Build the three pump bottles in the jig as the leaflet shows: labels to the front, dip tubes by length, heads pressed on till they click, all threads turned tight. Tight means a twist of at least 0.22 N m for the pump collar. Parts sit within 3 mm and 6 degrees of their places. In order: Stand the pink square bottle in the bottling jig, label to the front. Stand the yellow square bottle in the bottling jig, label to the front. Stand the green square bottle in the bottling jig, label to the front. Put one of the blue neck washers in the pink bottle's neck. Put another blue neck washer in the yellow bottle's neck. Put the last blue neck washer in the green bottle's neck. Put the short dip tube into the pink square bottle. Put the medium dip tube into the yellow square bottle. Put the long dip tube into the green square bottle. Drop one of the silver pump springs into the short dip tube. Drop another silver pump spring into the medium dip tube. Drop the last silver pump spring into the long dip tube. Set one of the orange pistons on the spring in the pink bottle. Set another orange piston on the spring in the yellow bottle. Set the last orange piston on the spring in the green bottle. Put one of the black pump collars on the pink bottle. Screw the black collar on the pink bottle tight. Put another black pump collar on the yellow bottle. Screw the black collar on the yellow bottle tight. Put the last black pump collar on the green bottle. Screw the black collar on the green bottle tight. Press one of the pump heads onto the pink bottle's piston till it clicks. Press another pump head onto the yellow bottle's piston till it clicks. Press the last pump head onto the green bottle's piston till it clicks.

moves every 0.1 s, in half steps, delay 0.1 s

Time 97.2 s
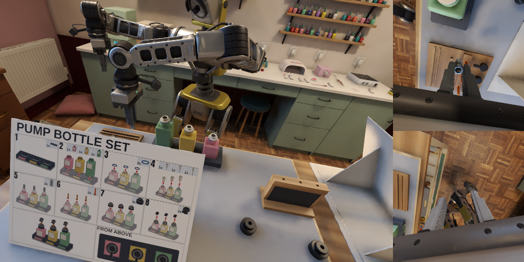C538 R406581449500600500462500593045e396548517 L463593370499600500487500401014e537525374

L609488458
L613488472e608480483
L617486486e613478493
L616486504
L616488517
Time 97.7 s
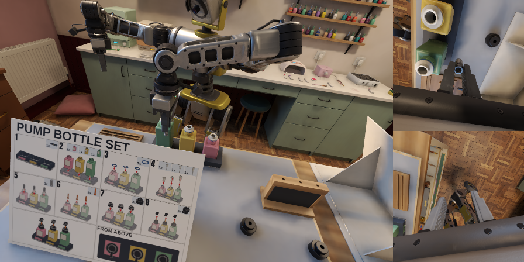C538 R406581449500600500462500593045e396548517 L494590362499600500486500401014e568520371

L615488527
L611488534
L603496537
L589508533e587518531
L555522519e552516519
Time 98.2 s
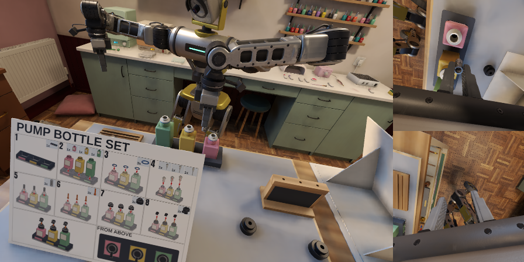C538 R406581449500600500462500593045e396548517 L523588371499600500486499401014e597523378

L522532506
L504524501
hold
hold
hold
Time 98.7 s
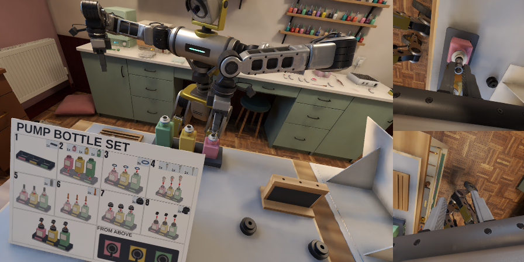C538 R406581449500600500462500593045e396548517 L529592373500600500486500401014e599525378

L498504499
L498510499
L498512499
L498510499499500502500
L498510499
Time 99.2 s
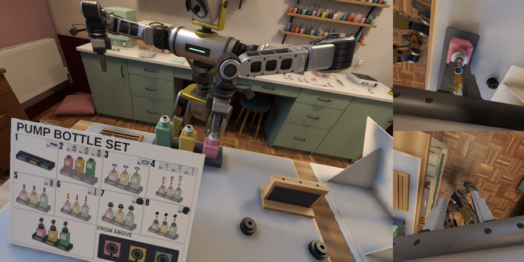C538 R406581449500600500462500593045e396548517 L528595372499600500486499401014e599525378

L500512500
L500512500
L500512500
L500512500
L500512500
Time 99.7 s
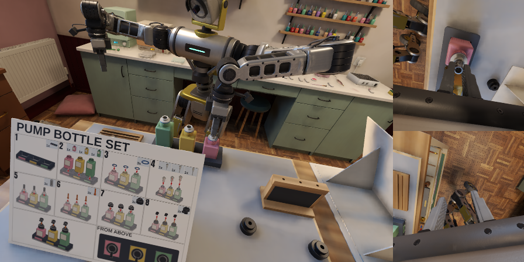C538 R406581449500600500462500593045e396548517 L528598372499600499487499401014e599527377

L500510500
L500510500
L500510500
hold
L500502500500500500509
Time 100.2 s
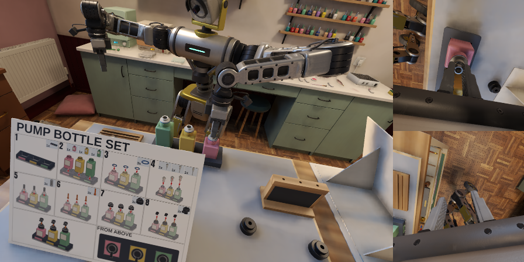C538 R406581449500600500462500593045e396548517 L528600372499600499487499401014e598528376

hold
hold
hold
hold
hold
R507508480500498500483 L506478500
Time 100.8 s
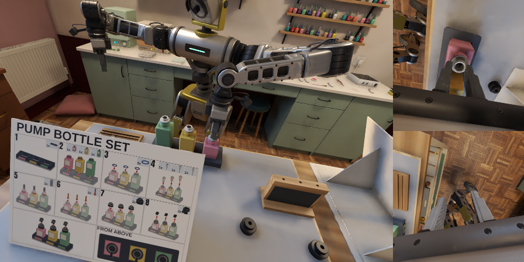C538 R406581449500600500462500593045e396548517 L528600372499600499487499401023e598528376

R516518458500496500500 L517458499
R527528433500492500500 L549452493
R533534414500490500500 L582456489e581520550
R539538401500490500500 L601460485
R540542400500490500500 L607462485501500498500
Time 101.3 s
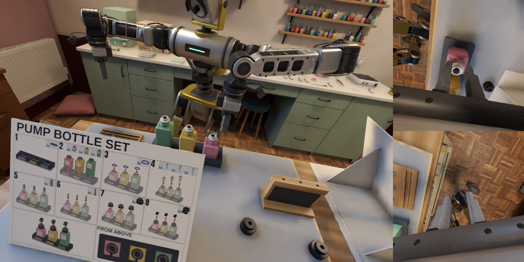C538 R412588432500600500456500590028e391550496 L541590371499600499487499401023e615532387

R540542397499488502500 L603466486
R539540398499488502500 L594470487
R540540397497490500500 L573478490
R539542398498490499500 L548486494
R537542397500488500500e532510403 L522494496
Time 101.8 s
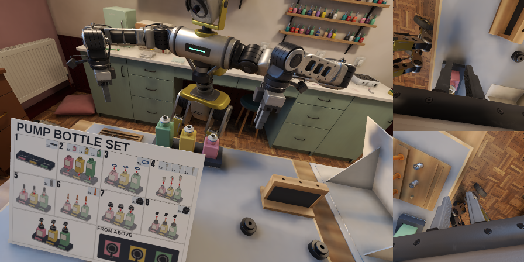C538 R424599404500600500447500585028e394556466 L565582368499600500486500401023e628547400

R538542400499488502500
R535544408497490500500
R529550424497492500500
R515546452
R503538481
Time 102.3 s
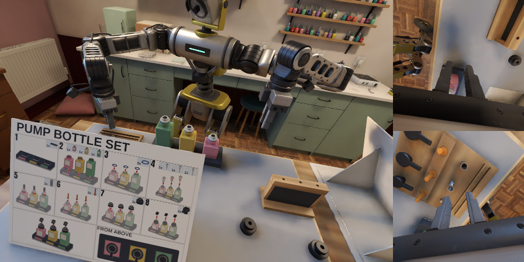C538 R434612381500600500440500580028e405561446 L567581368500600500487500401023e628547400

R498522496
hold
hold
hold
R497512500
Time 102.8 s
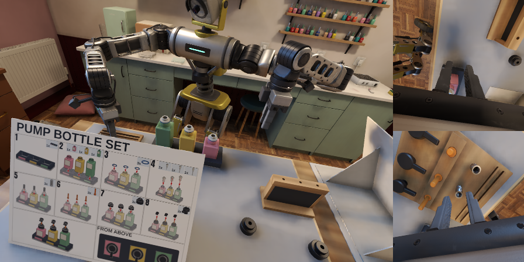C538 R434616379500600500440500580028e405562446 L567581368500600500487500401023e628547400

R496526499500498500500
R497528500
R499522502
hold
R500504500
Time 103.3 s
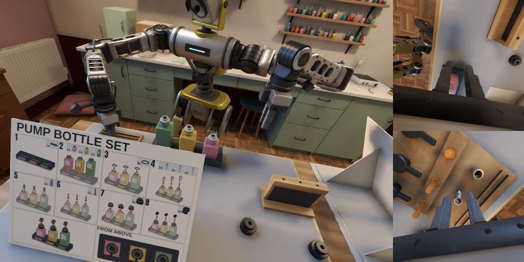C538 R433622380500600500439500579028e405564446 L566581368500600500487500401023e628547400

hold
R500500500500500500484
hold
hold
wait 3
R501476498
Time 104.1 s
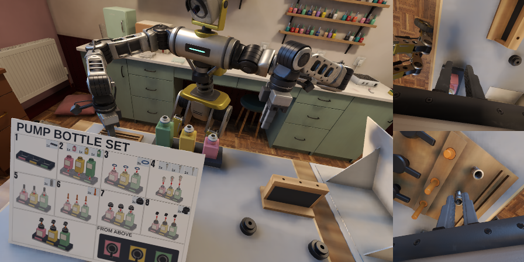C538 R433622380500600500439500579014e405564446 L566581368500600500487500401023e628547400

R504450498
R515424492500496500500
R530410481500490500500
R559418467501482498500
R582438455503474500500
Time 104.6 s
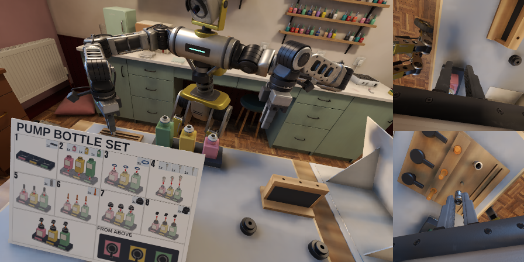C538 R438604377500600499435501576014e409556440 L566581368500600500487500401023e628547400

R595454450502470501500
R602464451499468502500
R607468463498466499500
R611468477498464499500
R612466494500466500500
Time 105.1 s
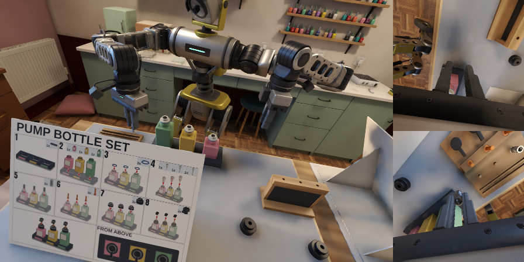C538 R466593365500600500415500553014e429549424 L566581368500600500487500401023e628547400

R613466511500466500500
R611468526500466500500
R607470536500468500500e547470486
R599478539498470499500e547468486
R587490537500474500500
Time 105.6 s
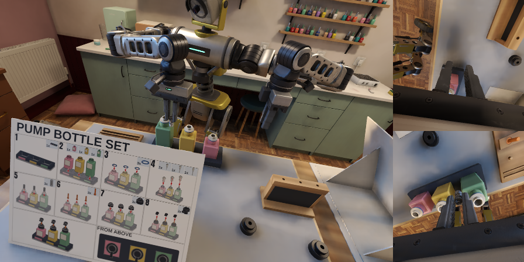C538 R496584371500600500403500524014e444542418 L567581368500600500487500401023e628547400

R555512522500484500500
R522528509
R503524503501498498500 L500500500
hold
hold
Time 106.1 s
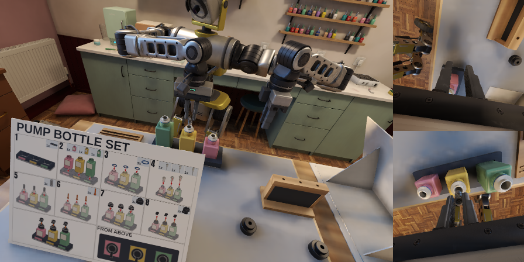C538 R506588375500600500401500513014e448543417 L567581368500600500487500401023e628547400

hold
hold
hold
R500502500
R500506497
R500510497
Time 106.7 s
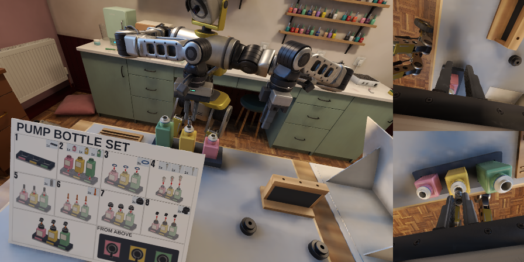C538 R506588375500600500401500513014e448544417 L567581368500600500487500401023e628547400

R500512500
R500512500
R500512500498500499500
R500512500
R500512500
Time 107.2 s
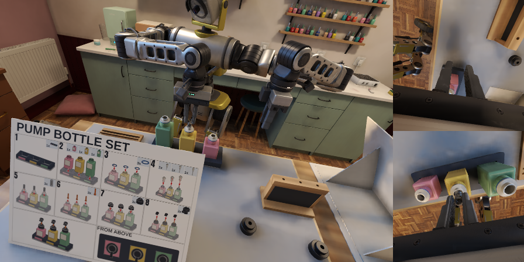C538 R506591375500600500401500513014e448545417 L567581368500600500487500401023e628547400

R500512500
R500512500
R500510500
R500510500
R500512500
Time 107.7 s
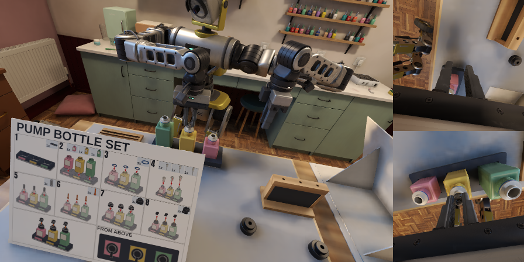C538 R506594375500600500401500513014e447547417 L567581368500600500487500401023e628547400

R500508500
R500502500500500500509
R500500500
hold
hold
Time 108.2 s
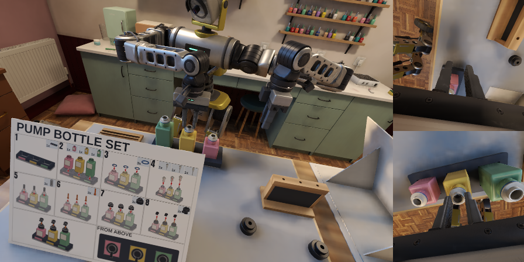C538 R506595375500600500401500513023e447548417 L567581368500600500487500401023e628547400

hold
hold
R500478500
R492454501500502500505
R464438498500510500500
R433440494500518500500
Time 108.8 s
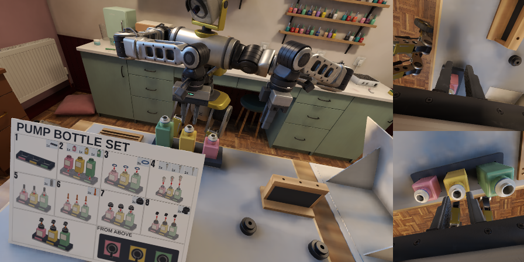C538 R503587375500600500401500516028e445543417 L567581368500600500487500401023e628547400

R406470489500524500500
R389506490500528500500
R382524492502530501500
R384526496502530501500
R384528502500530500500
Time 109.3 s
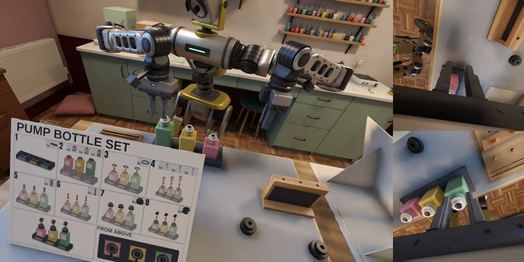C538 R476586372500600500408500539028e430543424 L567581368500600500487500401023e628547400

R383528506500530500500
R383528512500530500500
R385528519500532500500
R385528524500532500500
R388528527502530501500
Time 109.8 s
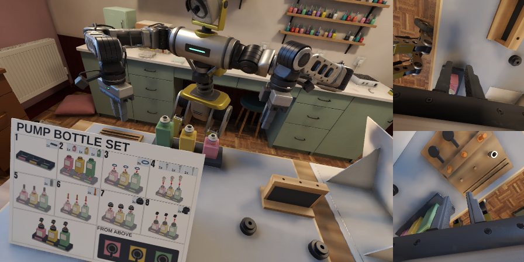C538 R441595376501600500425501566028e408549440 L567581368499600500487500401023e628547400

R398540525502526501500
R411554523500522500500
R437566517500516500500
R464572511500510500500
R483562504499506502500
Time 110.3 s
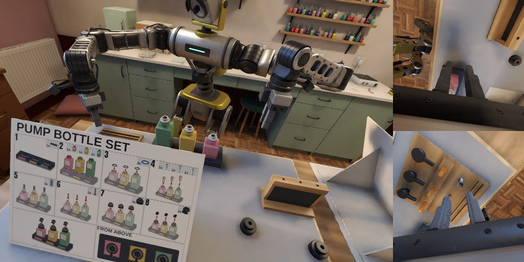C538 R420610381501600500439500579028e401556451 L567581368500600500487500401023e628547400

R494544500
R500524500
hold
hold
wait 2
R500512500
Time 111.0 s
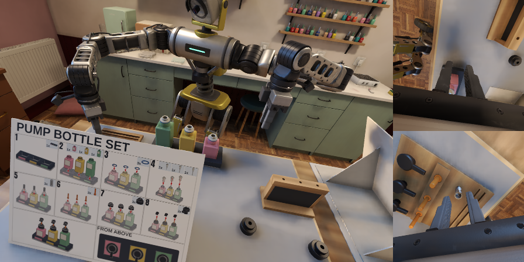C538 R420616381500600499440500580028e401559451 L567581368500600500487500401023e628547400

R500524500
R500528500503500500500
R500522500
R500512500
R500504500
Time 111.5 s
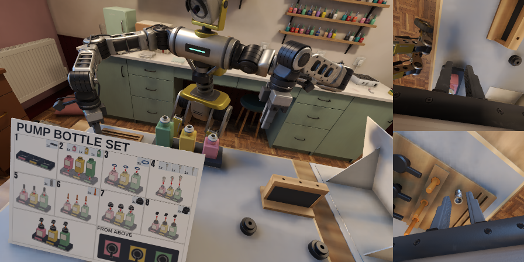C538 R420621381500600501440500580028e402561451 L567581368500600500487500401023e628547400

hold
R500500500500500500484
hold
hold
hold
